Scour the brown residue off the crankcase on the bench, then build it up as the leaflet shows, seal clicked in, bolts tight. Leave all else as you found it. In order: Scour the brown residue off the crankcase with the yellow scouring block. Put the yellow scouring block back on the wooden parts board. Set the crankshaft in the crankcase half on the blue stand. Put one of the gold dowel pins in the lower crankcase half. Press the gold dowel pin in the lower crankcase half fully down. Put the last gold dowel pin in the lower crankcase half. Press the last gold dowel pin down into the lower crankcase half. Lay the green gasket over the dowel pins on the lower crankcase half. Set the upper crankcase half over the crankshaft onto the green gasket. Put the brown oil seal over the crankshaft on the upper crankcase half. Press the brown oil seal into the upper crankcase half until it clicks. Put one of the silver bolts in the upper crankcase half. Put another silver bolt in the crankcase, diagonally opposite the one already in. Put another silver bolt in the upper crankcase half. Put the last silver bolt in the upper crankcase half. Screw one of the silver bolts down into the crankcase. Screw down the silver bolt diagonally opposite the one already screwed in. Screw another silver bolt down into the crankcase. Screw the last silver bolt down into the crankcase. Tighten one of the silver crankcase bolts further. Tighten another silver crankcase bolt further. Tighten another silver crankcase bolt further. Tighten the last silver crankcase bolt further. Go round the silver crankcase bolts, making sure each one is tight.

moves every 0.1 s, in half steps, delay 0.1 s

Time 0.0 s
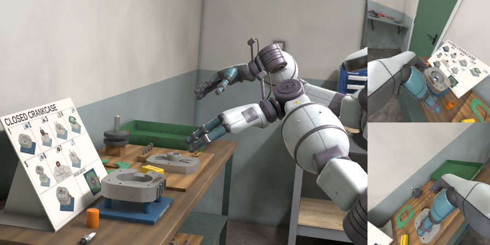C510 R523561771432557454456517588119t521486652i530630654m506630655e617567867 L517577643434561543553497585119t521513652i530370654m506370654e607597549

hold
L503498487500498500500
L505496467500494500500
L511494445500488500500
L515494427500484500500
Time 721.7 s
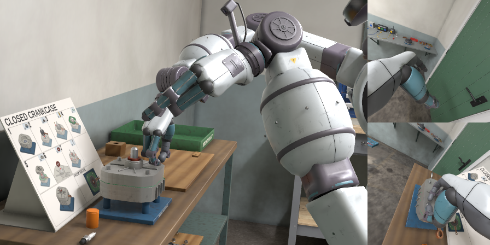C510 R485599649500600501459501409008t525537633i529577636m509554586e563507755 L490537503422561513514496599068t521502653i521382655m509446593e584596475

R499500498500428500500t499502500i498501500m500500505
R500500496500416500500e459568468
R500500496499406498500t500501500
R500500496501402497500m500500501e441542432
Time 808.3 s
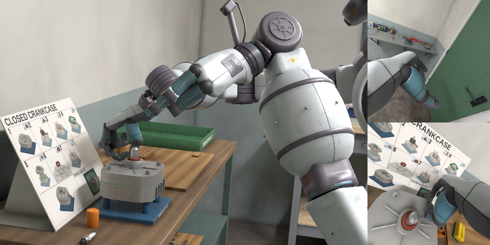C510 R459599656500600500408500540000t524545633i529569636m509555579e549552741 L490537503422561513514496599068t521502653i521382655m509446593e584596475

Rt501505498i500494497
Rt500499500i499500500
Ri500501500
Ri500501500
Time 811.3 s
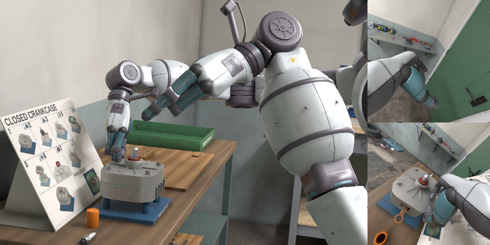C510 R458600655499600501497501400009t524537634i526579635m509554593e549555739 L490537503422561513513496599068t521502653i521382655m509446593e584596475

R500498500502492499500
hold
hold
R500502500499500498500t500502500i500498500
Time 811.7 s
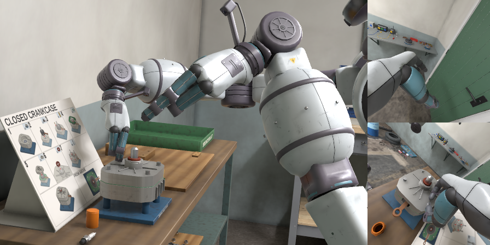C510 R458600655500600501511501401009t524537634i526579635m509554593e546554735 L490537503422561513514496599068t521502653i521382655m509446593e584596475

R500504500t500505500i501495500
hold
Ri501495500
R500500500500502500500t500503500i500495500
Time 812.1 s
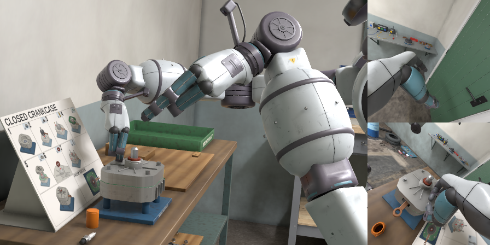C510 R458600655500600500511500401004t524541634i527575635m509554593e546555735 L490537503422561513514496599068t521502653i521382655m509446593e584596475

R498500501500508500500i500495500
R499500503502534499500t500503500i500495500
R499500503502558499500t500499500i500499500
R501500502500548500500t500505497i501494497m500500498e529494544
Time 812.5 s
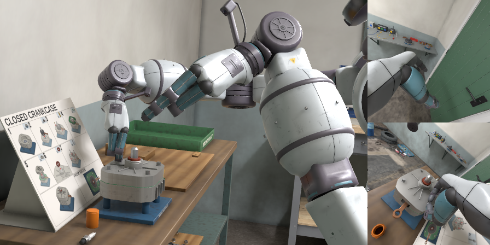C510 R457600655501600501502501400000t524543634i527571636m509554593e547555737 L490537503422561513514496599068t521502653i521382655m509446593e584596475

Rt501511494i502489493m500499496
R500500500498504501500t502516491i503484490
Rt502514493m500500496
Rt502515493i503483490m500500496
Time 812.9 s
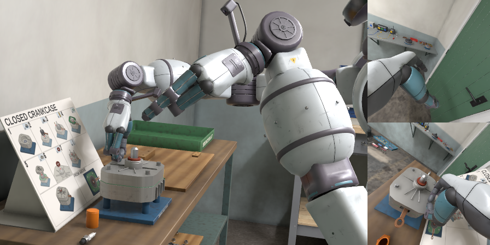C510 R458600655501600501480501402000t524545632i527571636m509554590e551554743 L490537503422561513514496599068t521502653i521382655m509446593e584596475

R503500501500518500500m500500496
R501502502501548502500t504515493m500500496
R499500503501556502500m500500496
R501502502500534500500m500500496
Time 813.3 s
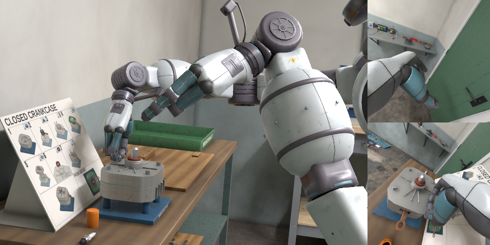C510 R457600655501600501466501406000t525545633i527570636m509554585e553553746 L490537503422561513514496599068t521502653i521382655m509446593e584596475

Rm500500496
R500502500
Rm500501498
R500502500500504500500
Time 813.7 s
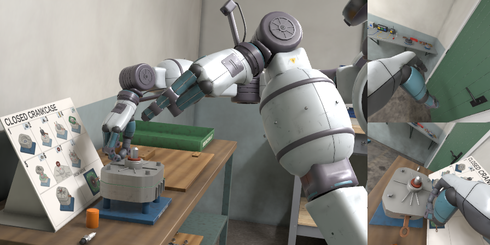C510 R457600655501600500453501412000t525545633i527570636m509554580e555552748 L490537503422561513514496599068t521502653i521382655m509446593e584596475

R501502502500530500500m500502499e511484517
R501502502501556502500
R501502502501550502500
hold
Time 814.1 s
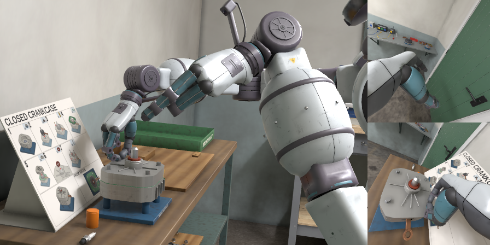C510 R458600656501600501437501423000t525545633i527570636m509556579e556550751 L490537503422561513514496599068t521502653i521382655m509446593e584596475

hold
hold
hold
R500502500500532500500e504530500
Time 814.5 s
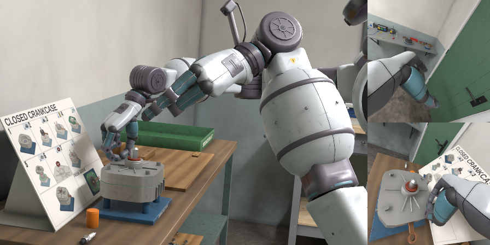C510 R458600656501600500429501429000t525546633i527570636m509556579e557549752 L490537503422561513514496599068t521502653i521382655m509446593e584596475

R501502502500560500500e507554496
R501502502500552500500
Ri504483489
hold
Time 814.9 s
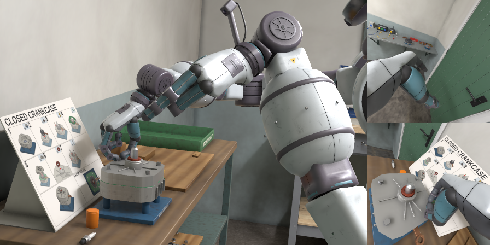C510 R458600656501600500413501451000t525546633i527570636m509556579e558556752 L490537503422561513514496599068t521502653i521382655m509446593e584596475

hold
R501502502502534499500
R501502502502562499500
R501502502501552502500
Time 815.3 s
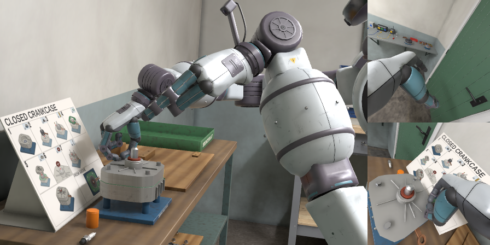C510 R458600656501600500409501459000t525545633i527570636m509556579e558555751 L490537503422561513514496599068t521502653i521382655m509446593e584596475

R500502500
hold
hold
R501502502502534499500
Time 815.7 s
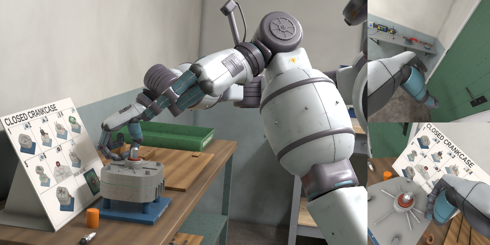C510 R458600656500600500402500481000t524545633i527570636m509556579e557556750 L490537503422561513514496599068t521502653i521382655m509446593e584596475

R501502502502562499500
R501502502500552500500
R500502500
hold
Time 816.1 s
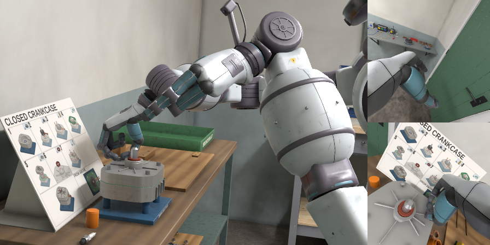C510 R458600656501600500400501509000t524545633i527570636m509556579e554557746 L490537503422561513514496599068t521502653i521382655m509446593e584596475

hold
hold
R501502502502534499500e484496479
R501502502502562499500
